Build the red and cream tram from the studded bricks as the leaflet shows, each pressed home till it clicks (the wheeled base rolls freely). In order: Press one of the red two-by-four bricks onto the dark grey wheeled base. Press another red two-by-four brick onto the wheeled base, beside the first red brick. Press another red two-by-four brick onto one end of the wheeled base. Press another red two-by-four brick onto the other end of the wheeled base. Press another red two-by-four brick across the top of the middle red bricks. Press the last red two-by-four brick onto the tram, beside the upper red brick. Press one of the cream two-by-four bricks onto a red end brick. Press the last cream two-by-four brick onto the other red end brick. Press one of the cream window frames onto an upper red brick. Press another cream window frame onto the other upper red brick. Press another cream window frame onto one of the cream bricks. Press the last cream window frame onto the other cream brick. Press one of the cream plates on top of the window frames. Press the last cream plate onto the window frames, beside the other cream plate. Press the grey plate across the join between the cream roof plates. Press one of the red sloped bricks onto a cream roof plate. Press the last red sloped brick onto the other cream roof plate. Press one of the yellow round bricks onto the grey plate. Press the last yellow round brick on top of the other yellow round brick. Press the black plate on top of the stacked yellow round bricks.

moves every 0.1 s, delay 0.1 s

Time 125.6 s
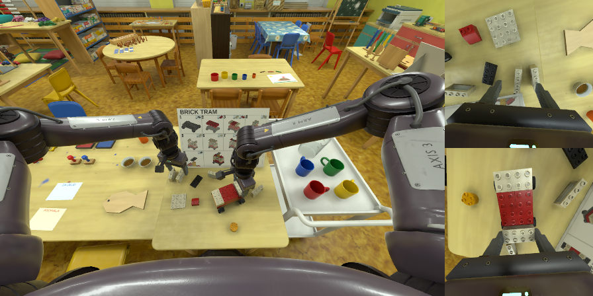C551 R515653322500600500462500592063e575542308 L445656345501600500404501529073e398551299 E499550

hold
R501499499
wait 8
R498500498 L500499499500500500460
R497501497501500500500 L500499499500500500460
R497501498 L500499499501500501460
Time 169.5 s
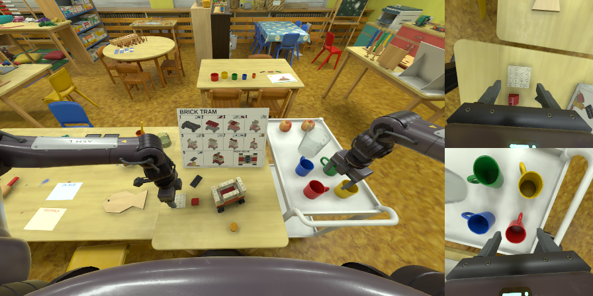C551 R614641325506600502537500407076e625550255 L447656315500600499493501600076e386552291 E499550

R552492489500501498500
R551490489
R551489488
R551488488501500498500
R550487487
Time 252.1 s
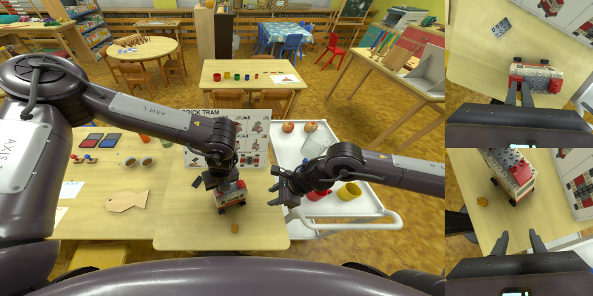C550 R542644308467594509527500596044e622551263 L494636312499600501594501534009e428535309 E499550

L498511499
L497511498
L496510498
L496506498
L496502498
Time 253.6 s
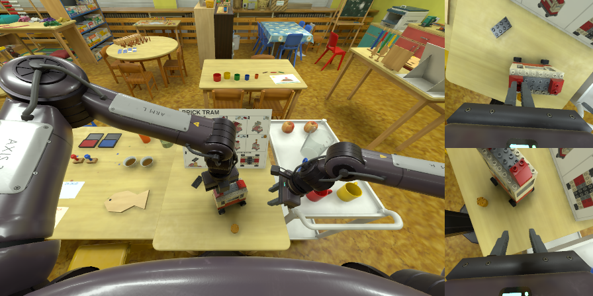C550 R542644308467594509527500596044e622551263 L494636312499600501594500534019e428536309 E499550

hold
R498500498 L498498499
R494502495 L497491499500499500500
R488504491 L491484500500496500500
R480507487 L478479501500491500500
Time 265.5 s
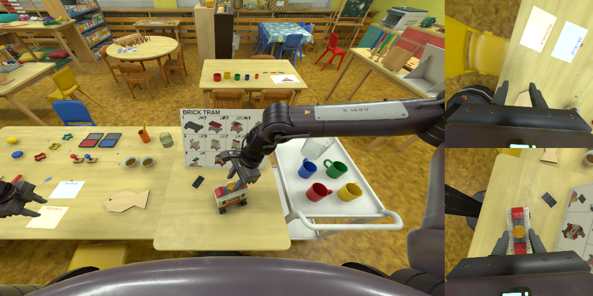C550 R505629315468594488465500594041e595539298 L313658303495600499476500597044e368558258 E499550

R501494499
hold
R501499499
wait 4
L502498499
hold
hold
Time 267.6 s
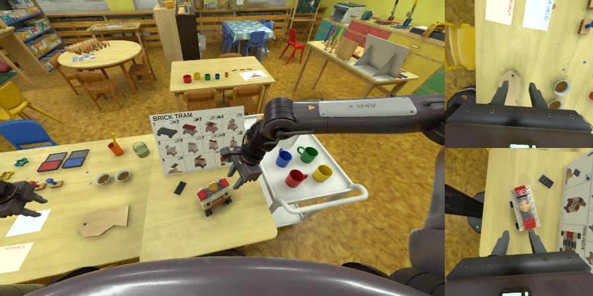C550 R506626315468594488465500594041e595538298 L314658303495600499476500597044e368558257 E499550

B502501426
B502501424
B502501422
B501501422
B501500423
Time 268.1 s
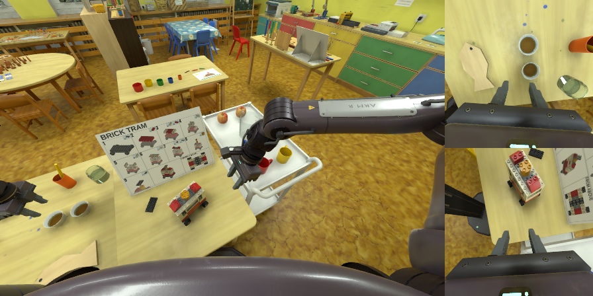C551 R505626315468594488465500594041e595538297 L314658303495600499476500597044e368558257 E499550

B502500425
B502501429
L501499499 B501501433
B501501438
B501501444
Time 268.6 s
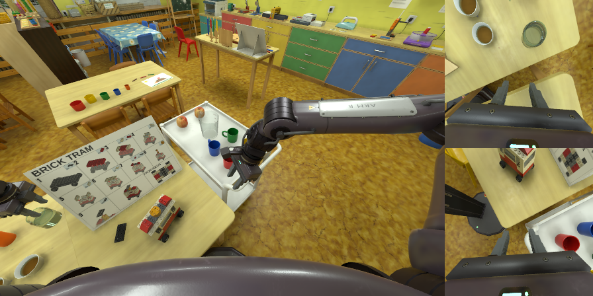C551 R505626315468594488465500594041e597538295 L313658303495600499476500597044e369558260 E499550

B501501452
B501500460
B501500469
B501500478
B500500488
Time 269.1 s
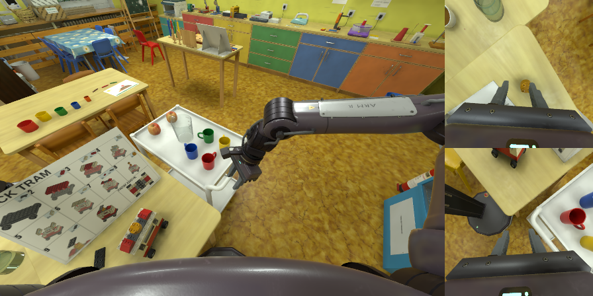C551 R505626315468594488465500594041e595538298 L313658303495600499476500597044e368558257 E499550

hold
hold
hold
hold
hold
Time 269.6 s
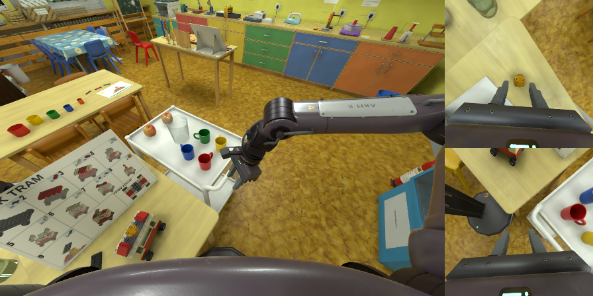C550 R505626315468594488465500594041e595538298 L313658303495600499476500597044e368558257 E499550

hold
hold
hold
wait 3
L502505499
L502511500
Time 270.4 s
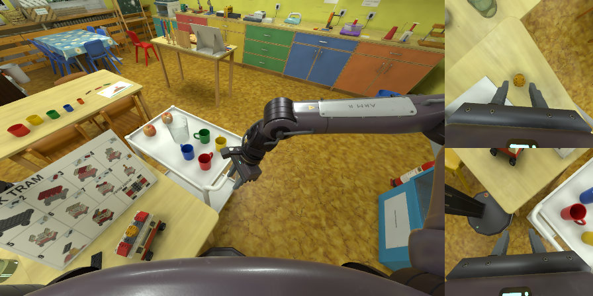C550 R505626315468594488465500594041e595538298 L313659303495600499476500597044e368558258 E499550

L502516500
L501519500
L501515500
L501509499
hold
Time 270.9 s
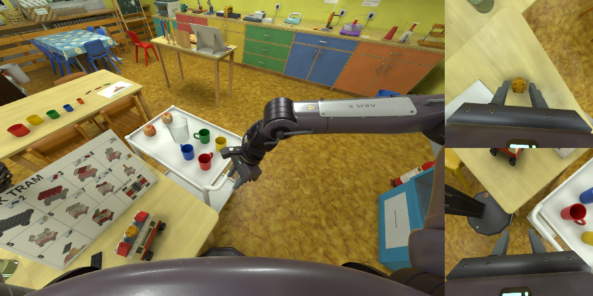C551 R505626315468594488465500594041e595538298 L314667304495600499476500597044e369562261 E499550

hold
hold
hold
L501499499500500500460
L501499499500500500460
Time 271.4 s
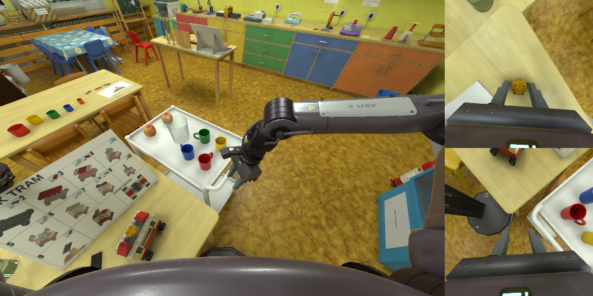C550 R505626315468594488465500594041e595538298 L314668304495600499476500597044e369562262 E499550

L502499498500500501460
L502498498
L501498499500500500465
hold
L501498499
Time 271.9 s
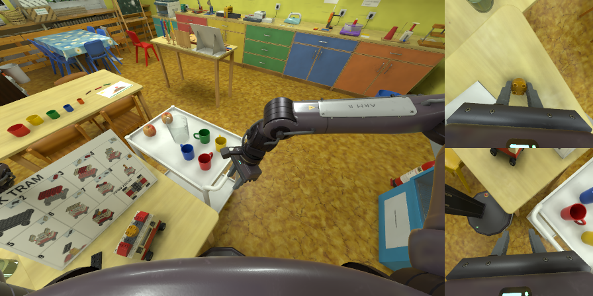C550 R505626315468594488465500594041e595538298 L314668304495600499476500597030e369562262 E499550

L501494499
L501490499
L500484500
L499479500
L498478501
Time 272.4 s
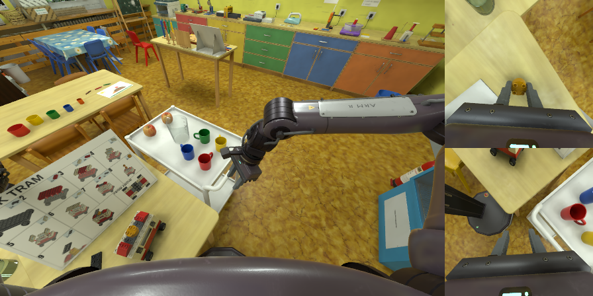C550 R505626315468594488465500594041e595538298 L313663304495600499476500597030e369561260 E499550

L498481500
L499487500
L500492500
hold
hold
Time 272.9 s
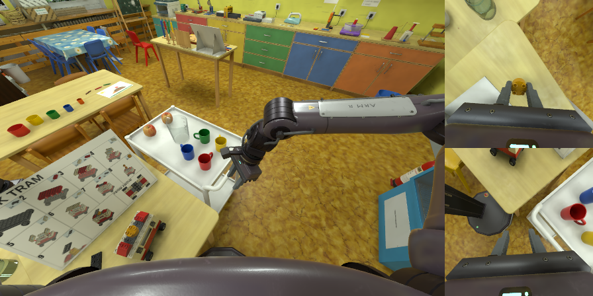C550 R505626315468594488465500594041e595538298 L312656305495600499476500597030e368558260 E499550

hold
B500500502
B500500509
B500500519
B499499529
B499499538
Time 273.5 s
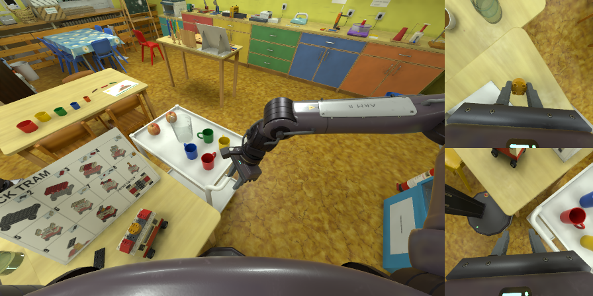C551 R505626315468594488465500594041e595538297 L312656305495600499476500597030e368558260 E499550

L501498498 B499499547
B499499554
B498499561
B498499567
B498499572
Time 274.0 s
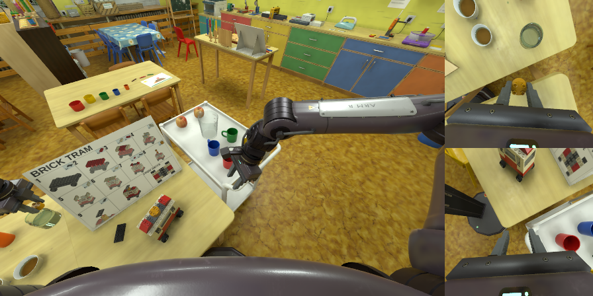C551 R505626315468594488465500594041e597538295 L312656305495600499476500597030e369558263 E499550

B499498575
B499498577
B498498578
B498499577
B498499575
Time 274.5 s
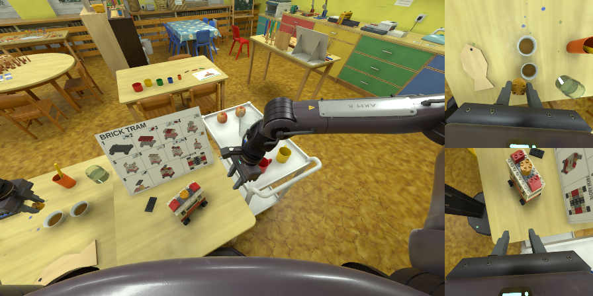C551 R505626315468594488465500594041e597538294 L312656305495600499476500597030e370558263 E499550

B498499573
B499498569
B499498563
B499499557
B499499550
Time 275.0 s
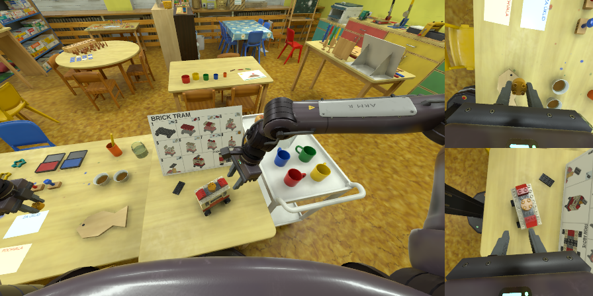C551 R506626315468594488465500594041e597538295 L312656305495600499476500597030e369558263 E499550

B499499542
B499500533
B499500523
B500500513
hold
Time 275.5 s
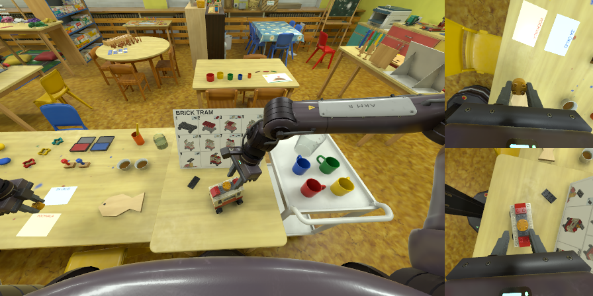C550 R506626315468594488465500594041e596538297 L312657305495600499476500597030e369558260 E499550

hold
hold
hold
hold
R503500499500504500500 L508497499
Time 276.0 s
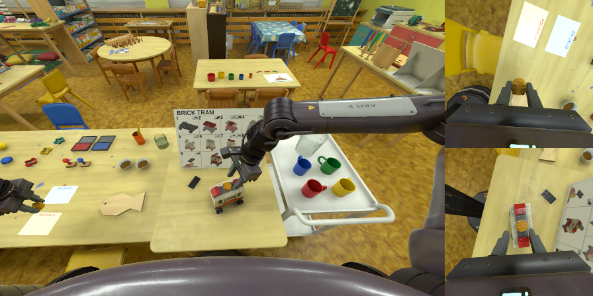C551 R505626315468594488465500594041e595538298 L312656305495600499476500597030e368558260 E499550

R507500501500510499500 L518496500
R513500501499517498500 L530494501500499500500
R517501502499524498500 L539492501
R520501503499529497500 L547490501
R521502503498531497500 L551490502500499500500
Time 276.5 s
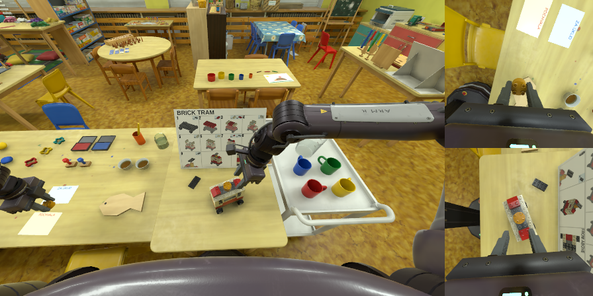C550 R511626317468595497496502600041e600539294 L326654306494600499475500597030e366556249 E499550

R522502503498532497500 L552491503
R522502503498532496500e507500493 L553491503500499499500
R522501503498532496500e506498494 L552491503
R522501503499532497500e505499494 L552491502500499499500
R523502502499532497500 L552491502500498499500
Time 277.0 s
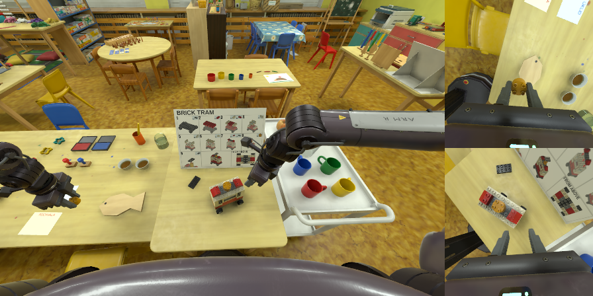C550 R524627319478597512560503580041e607541288 L358649308495600499473500596030e365556239 E499550

R523502502498533497500 L552491502
R523501502497533497500 L552491502
R523501502497533498500 L552491503500499500500
R523502501497533499500 L551491502
R524502500497533499500e502499497 L552490503500499500500
